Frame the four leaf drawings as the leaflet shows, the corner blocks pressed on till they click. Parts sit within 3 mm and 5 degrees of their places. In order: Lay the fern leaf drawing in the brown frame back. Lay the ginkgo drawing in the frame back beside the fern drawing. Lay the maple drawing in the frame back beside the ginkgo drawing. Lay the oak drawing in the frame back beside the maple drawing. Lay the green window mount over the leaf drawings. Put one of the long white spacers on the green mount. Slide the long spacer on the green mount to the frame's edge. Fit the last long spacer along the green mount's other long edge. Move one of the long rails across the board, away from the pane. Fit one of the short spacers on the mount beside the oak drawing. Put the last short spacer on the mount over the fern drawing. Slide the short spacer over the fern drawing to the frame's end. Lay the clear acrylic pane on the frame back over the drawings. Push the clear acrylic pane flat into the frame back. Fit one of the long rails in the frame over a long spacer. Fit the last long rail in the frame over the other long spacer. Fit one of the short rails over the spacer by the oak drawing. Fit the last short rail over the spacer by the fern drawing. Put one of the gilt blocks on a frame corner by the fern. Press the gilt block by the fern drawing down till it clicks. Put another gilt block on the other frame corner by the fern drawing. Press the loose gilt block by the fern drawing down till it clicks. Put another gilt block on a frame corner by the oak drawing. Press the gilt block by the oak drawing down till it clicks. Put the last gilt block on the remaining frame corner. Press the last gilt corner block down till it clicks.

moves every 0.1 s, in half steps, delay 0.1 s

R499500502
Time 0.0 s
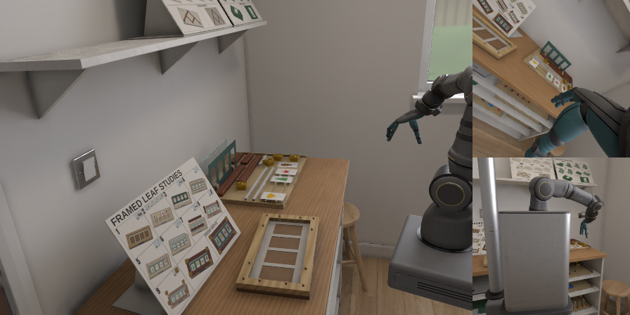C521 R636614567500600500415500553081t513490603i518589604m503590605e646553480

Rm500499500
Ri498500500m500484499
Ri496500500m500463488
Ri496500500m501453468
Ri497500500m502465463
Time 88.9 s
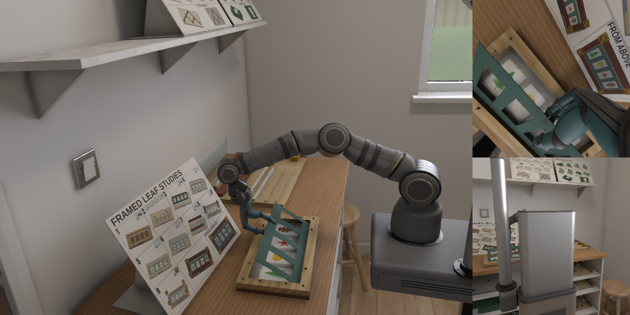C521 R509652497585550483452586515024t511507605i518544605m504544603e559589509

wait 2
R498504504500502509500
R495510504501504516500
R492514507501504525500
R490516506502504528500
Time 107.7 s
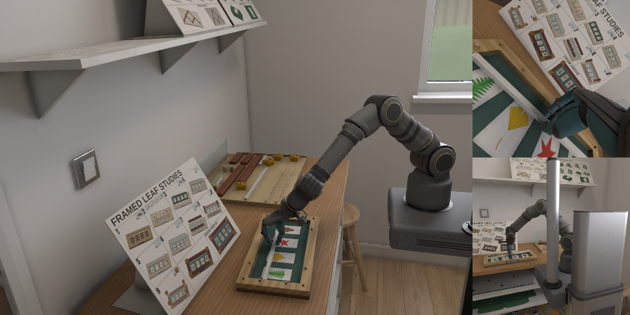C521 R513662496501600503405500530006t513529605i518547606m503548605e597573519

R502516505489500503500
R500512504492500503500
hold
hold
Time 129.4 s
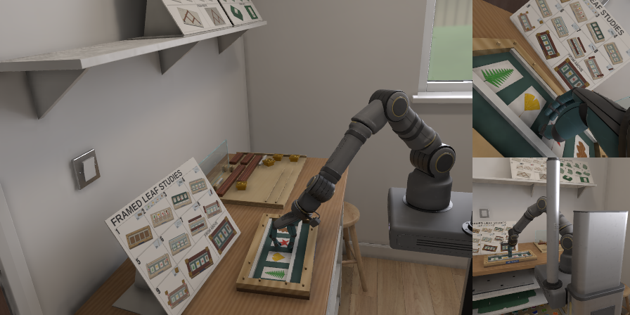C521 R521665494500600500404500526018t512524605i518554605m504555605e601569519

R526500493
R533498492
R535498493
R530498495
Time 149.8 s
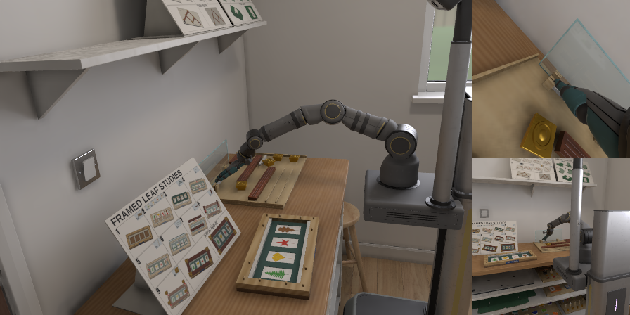C521 R484667611509600497406509533025t547587562i523621582m503629585e580594598

R503510504e499506506
R504506509e502504510
R507504517m500501500
R510502525
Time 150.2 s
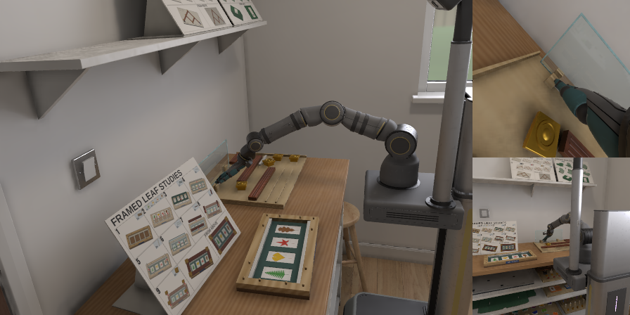C521 R484669611508600497406509533025t547587562i523621582m504629584e580595599

R511500531m500499502
R511500526m500497504
R511500522
R513500514m499496504
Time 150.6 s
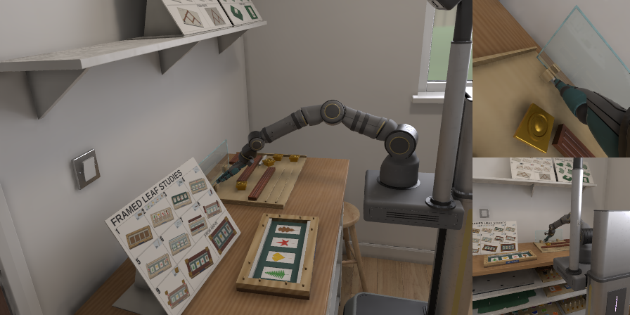C521 R486669615508600497406509533026t547587562i523621582m504631584e581594601

R517500506m499496504
R518502500
R519502498m499498502
R517502497
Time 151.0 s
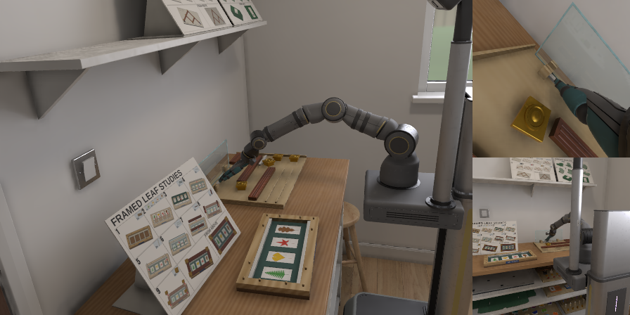C521 R488669617508600497406508533025t547587562i523621582m504629585e583592602

R515498497
R516498495m500501499
R517498493
R517498493
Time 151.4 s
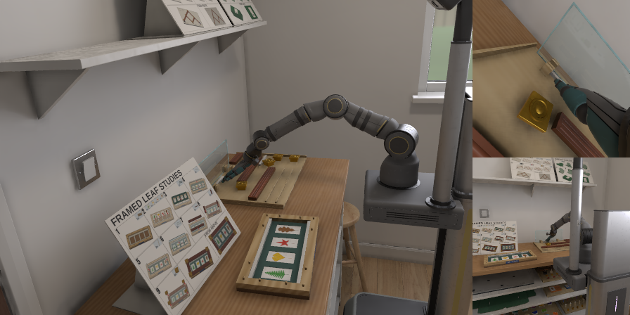C521 R491669616508600497406509533025t547587562i523621582m504628587e584589602

R517498493
R518500496
R518498496
R518500496
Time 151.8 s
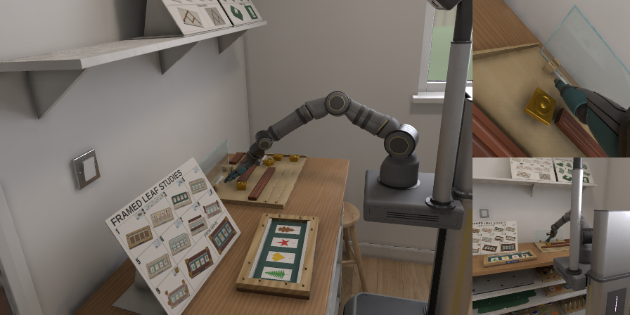C521 R494669615508600497406509533025t547587562i523621582m504629586e586586602

R516498495
hold
R505498498
R503492499
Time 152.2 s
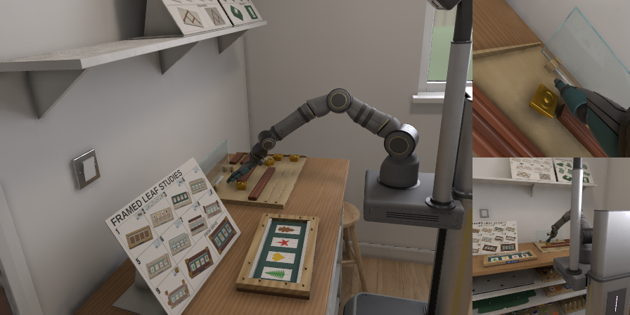C521 R496669614508600497406509533025t547587562i523621582m504629586e587584601

R502484501
R502472501
R502462501
R500456500
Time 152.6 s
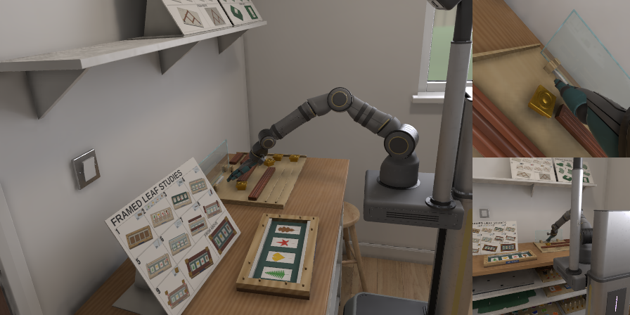C521 R497667614508600497406509533025t547587562i523621582m504629586e588583601

R500454500
R500468500
hold
hold
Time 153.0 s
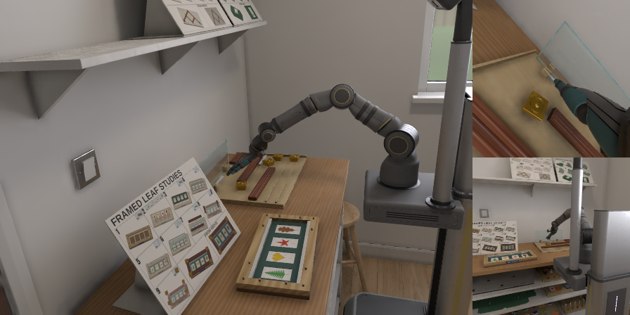C521 R497660614508600497406509533025t547587562i523621582m504629586e590580601

hold
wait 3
R476504508499500497500
R451510513500500496500
R429516515499500493500
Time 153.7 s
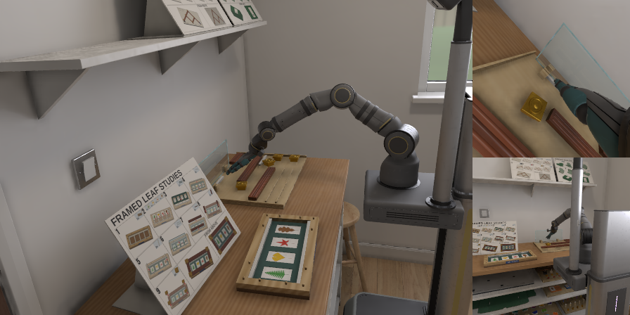C521 R496660614509600497406509533025t547587562i523621582m504629586e590580601

R428520517499500493500
R448524514498500495500
R470526510
R488524505
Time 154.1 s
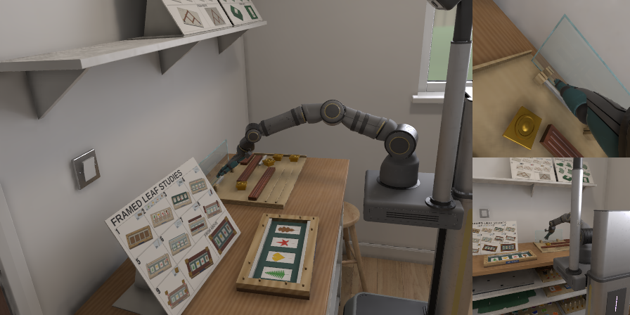C521 R485663616513599496407514533025t547587562i523621582m504629586e580596600

R495520502
R496516503
R499512502
R504506502
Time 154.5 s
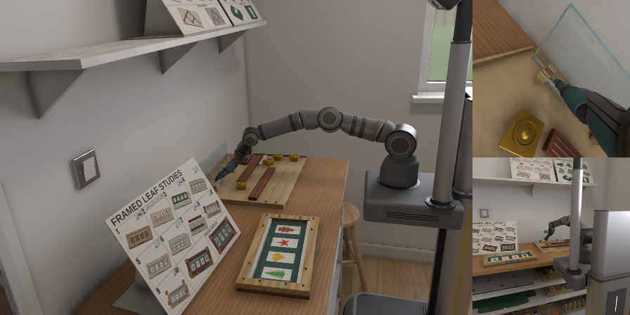C521 R483667617514599496407514533025t547587562i523621582m504629586e578601599

R509504500
R513500500
R519498498
R521498499
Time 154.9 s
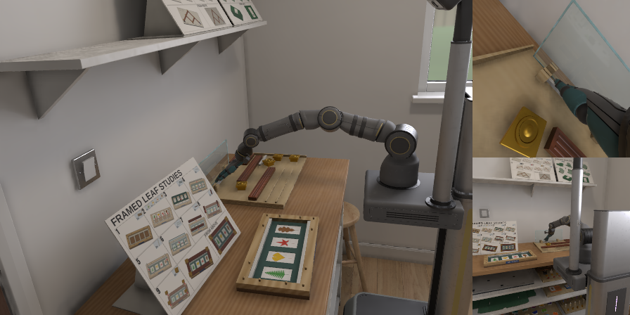C521 R484668617513599496407514533025t547587562i523621582m504629586e579600600

R521498498
R520500497
R520498497
R523498494
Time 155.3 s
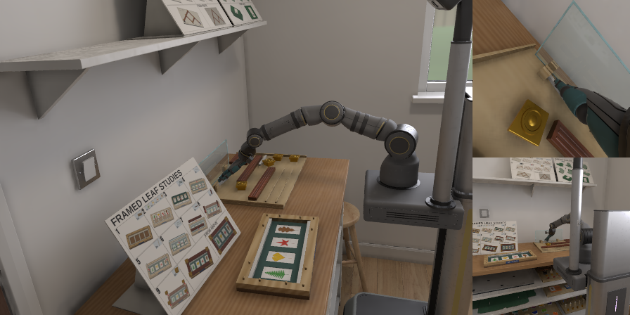C521 R488668616513599496407514533025t547587562i523621582m504629586e581595601

R529498492
R533498488e521464506
R535500489
R526500493
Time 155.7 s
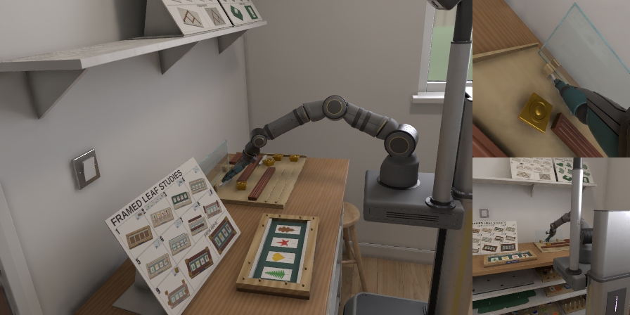C521 R492668615513599496407514533025t547587562i523621582m504629586e584590602

R513498496
R502494501
R499484502
R500462504
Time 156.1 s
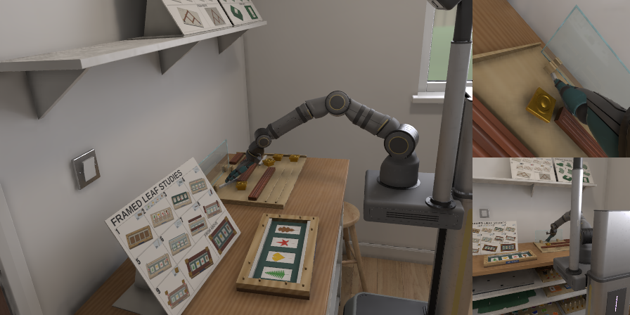C521 R495667614513599496407514533025t547587562i523621582m504629586e586586602

R504444505
R504450505
R504470502
hold
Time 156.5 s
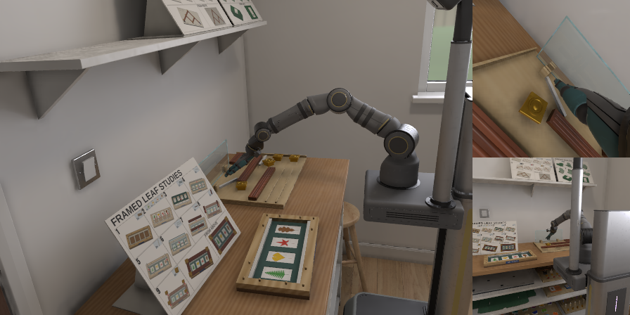C521 R495660615513599496407514533025t547587562i523621582m504629586e588584602

hold
hold
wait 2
R514494516499508497500
R531488532496516494500
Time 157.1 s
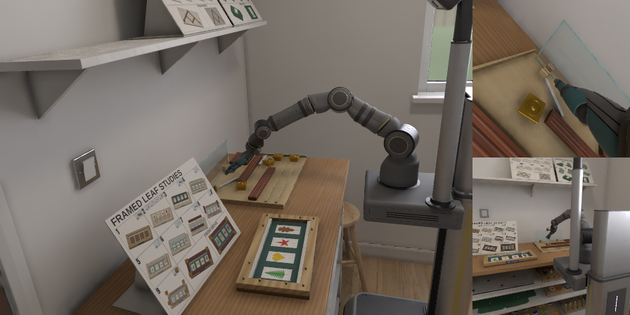C521 R495659615513599496407514533025t547587562i523621582m504629586e588583602

R551480553494528490500
R566474565492534489500
R574472571490538488500
R576470575488540487500
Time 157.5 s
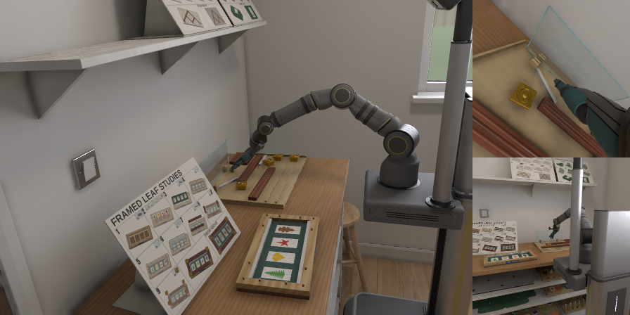C521 R502657622517598491412519544025t547587562i523621582m504629586e591580603

R577470578489542486500
R577472578489540486500
R571482572491538486500
R564496564493534487500
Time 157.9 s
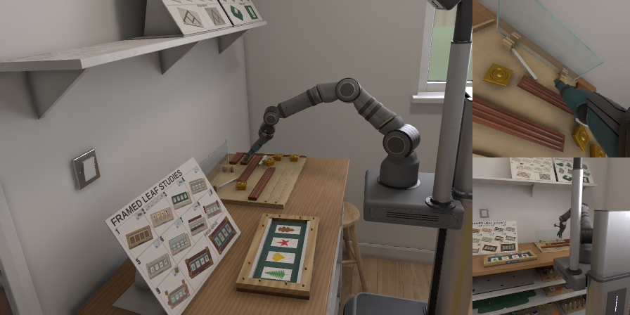C521 R515652634520596481427528562025t547587562i523621582m504629586e597575606

R543516542496522491500
R522530523e503510517
R507528508499504497500
R502518501
